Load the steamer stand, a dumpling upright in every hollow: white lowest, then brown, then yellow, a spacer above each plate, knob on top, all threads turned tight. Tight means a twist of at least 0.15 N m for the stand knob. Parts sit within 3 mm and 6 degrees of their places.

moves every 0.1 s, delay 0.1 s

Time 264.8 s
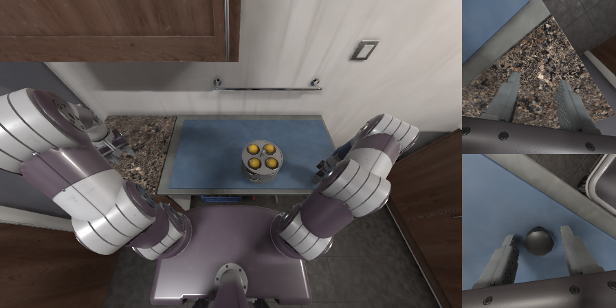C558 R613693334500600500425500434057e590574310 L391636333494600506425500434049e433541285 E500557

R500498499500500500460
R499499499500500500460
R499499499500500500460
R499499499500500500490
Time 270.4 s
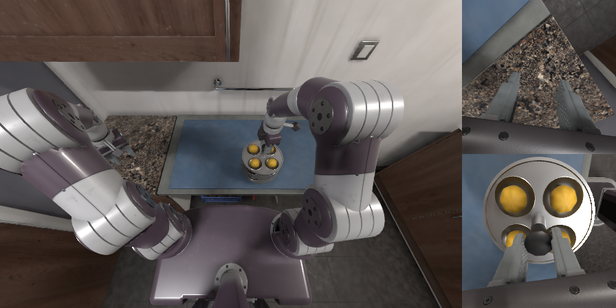C558 R536644349500600500519500402034e543543295 L391636333494600506425500434049e433541285 E500557

hold
R501501499
hold
hold
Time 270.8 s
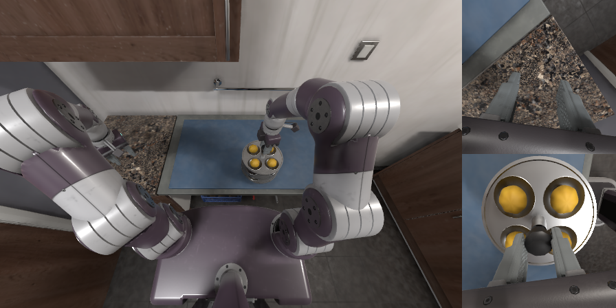C558 R536645349500600500519500402034e543543296 L391636333494600506425500434049e433541285 E500557

hold
hold
R501499498500523500500
R501500498500545500500
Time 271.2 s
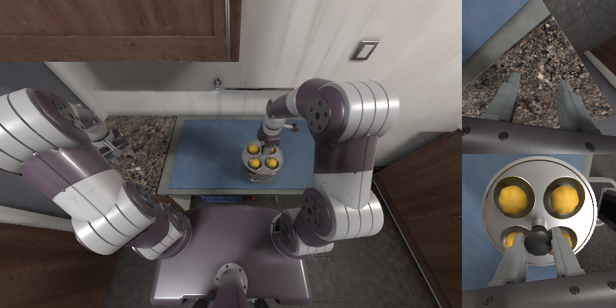C558 R536645349500600500505500400034e543543296 L391636332494600506425500434049e433541285 E500557

R501500498500552500500
R501500498500553500500
R501500498500553501500
R501500498500553501500
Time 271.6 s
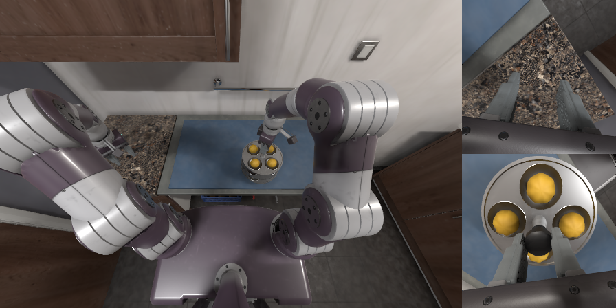C558 R536646349500600500432500427034e543543296 L391636332494600506425500434049e433541285 E500557

R501500498500554500500
R501500498500554500500
R501500498500553501500
R501500498500553501500
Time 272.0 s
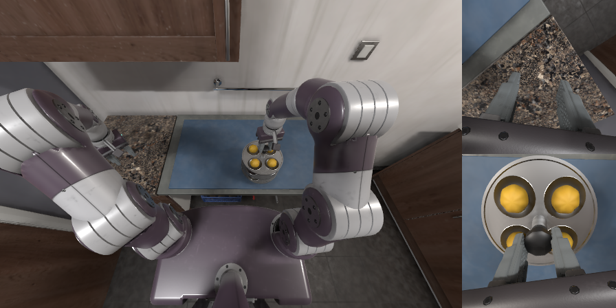C558 R537646349500600500400500500034e543543296 L391636332494600506425500434049e433541285 E500557

R501500498500554500500
R501500498500554501500
R500500498500553501500
R500500498500553501500
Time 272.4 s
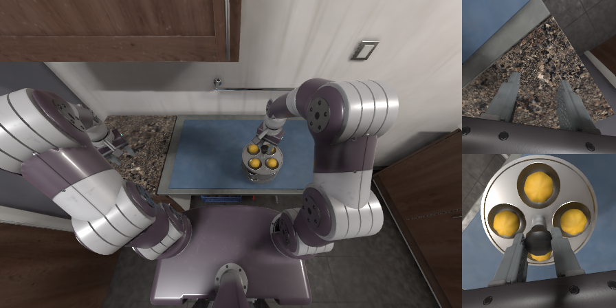C558 R537646349500600500432500573034e543543296 L391636332494600506425500434049e433541285 E500557

R500500498500553501500
R500500498501553501500
R500500498501553501500
R500500498501554501500
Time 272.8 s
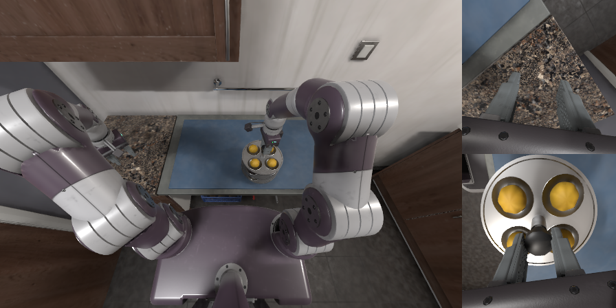C558 R537646349500600500517500599034e543543296 L391636332494600506425500434049e433541285 E500557

R500500498501554501500
R500500498501553501500
R500500498501553500500
R500500498501550500500
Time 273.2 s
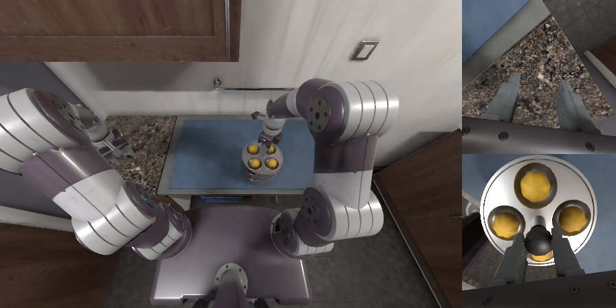C558 R537646349500600500578500563034e543543296 L391636332494600506425500434049e433541285 E500557

R500500498501530500500
R500500498500510500500
hold
hold
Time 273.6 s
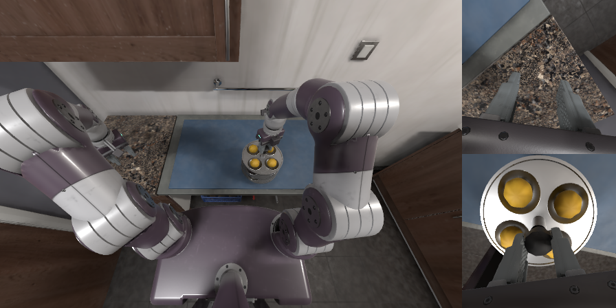C558 R537646349500600500592500539034e543543296 L391636332494600506425500434049e433541285 E500557

R500499498500500500510
R500499498500496500500
R500498499500477500500
R501499500500457500500
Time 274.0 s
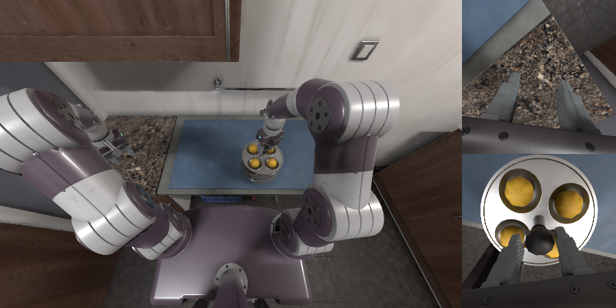C558 R536645349500600500580500560044e543543296 L391636333494600506425500434049e433541286 E500557

R501499500501448500500
R501499500501446500500
R501499499500446500500
R501500499500446499500
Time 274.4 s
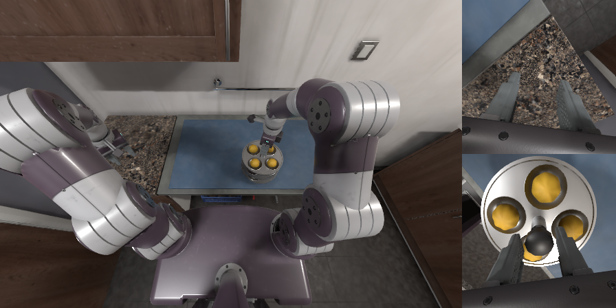C558 R537645349500600500520500598044e543543296 L391636333494600506425500434049e433541286 E500557

R501500499500447499500
R500499498500447500500
R500499499500446500500
R501499499500447500500
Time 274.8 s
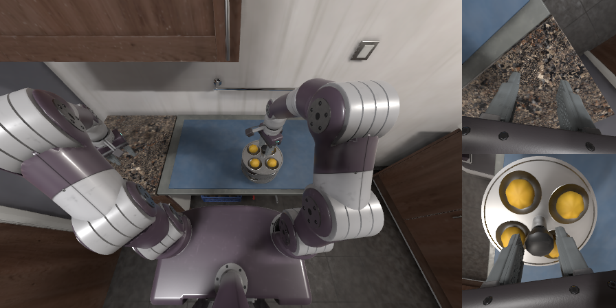C558 R536645349500600500442500581044e543543296 L391636333494600506425500434049e433541286 E500557

R501499499500447500500
R501499499500447500500
R501500499500446499500
R501500499500446499500
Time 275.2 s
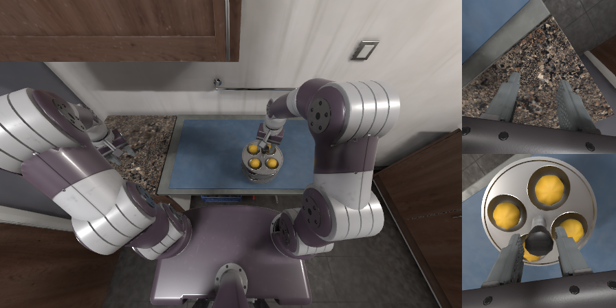C558 R537645349500600500401500513044e543543296 L391636333494600506425500434049e433541286 E500557

R500499499500446500500
R500499499500447500500
R501499499500447500500
R501499498500446499500
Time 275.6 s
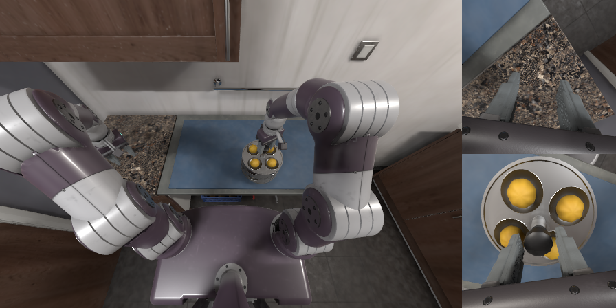C558 R537645349500600500430500429044e543543296 L391636333494600506425500434049e433541286 E500557

R501500499500447499500
R501500499500447500500
R501499499500446500500
R501499499500446500500
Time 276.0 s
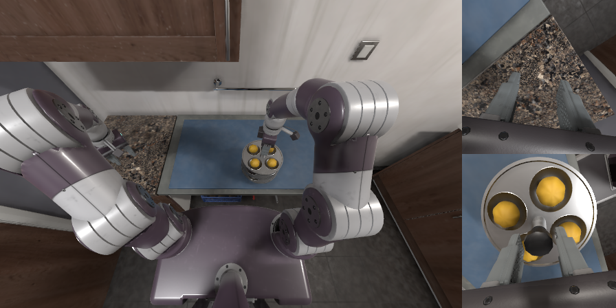C558 R537646349500600500494500400044e543543296 L391636333494600506425500434049e433541285 E500557

R500499499500447500500
R500499499501447500500
R501500499501447500500
R501500498500448500500
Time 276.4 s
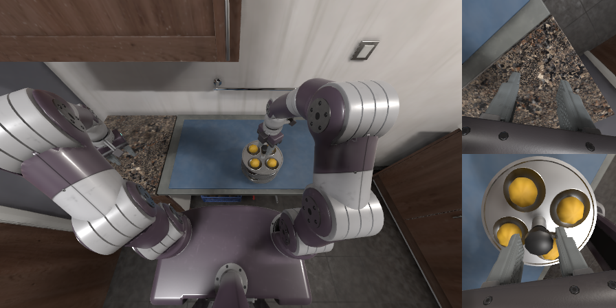C558 R537646349500600500569500428044e543543296 L391636333494600506425500434049e433541286 E500557

R501499498500456500500
R501499499500465500500
R501499499500477500500
R500499499501488500460
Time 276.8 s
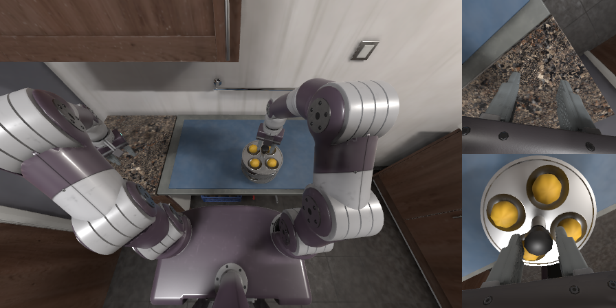C558 R537645349500600500596500474044e543543296 L391636333494600506425500434049e433541285 E500557

R500499499501495500460
R501499499500498500466
hold
R501500499500505500500
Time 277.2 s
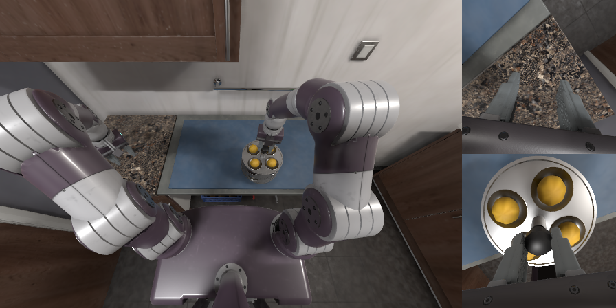C558 R537645349500600500597500478033e543543296 L391636333494600506425500434049e433541286 E500557

R501500499500525500500
R501501499500546500500
R501501499500555500500
R501501499500556500500
